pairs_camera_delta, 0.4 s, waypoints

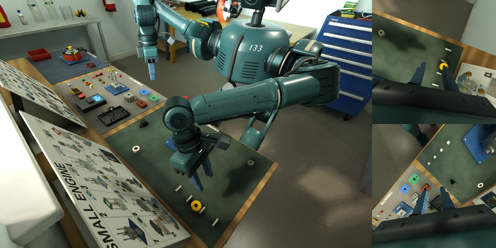R -136 -199 733, -2 74 67, 26 65 -72, 30. L 47 147 485, 31 81 49, -58 57 -58, 40. Base. Camera 528, 2 -75 -67

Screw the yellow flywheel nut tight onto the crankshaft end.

R: position x=+0 y=+0 z=+0 rotation rx=+0.0 ry=+0.1 rz=-0.1 | L: position x=-18 y=+47 z=-2 rotation rx=-15.0 ry=+9.8 rz=-13.2 | base forward=+0 left=+0 turn_left=+0.0
